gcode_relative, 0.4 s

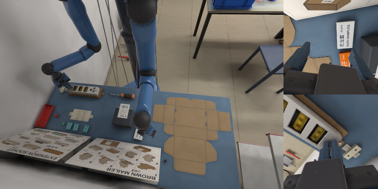R 374 -313 62, 0 0 -100, 94 -34 0, 8. L 388 360 107, 0 0 -100, 0 -100 0, 94. Base. Camera 504 496 921, -34 -30 -89, -50 86 -10

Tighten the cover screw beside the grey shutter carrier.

T1 G91 G1 X-0.4 Y-0.1 Z0.0 A0.0 B-0.1 C-51.3 S6.2
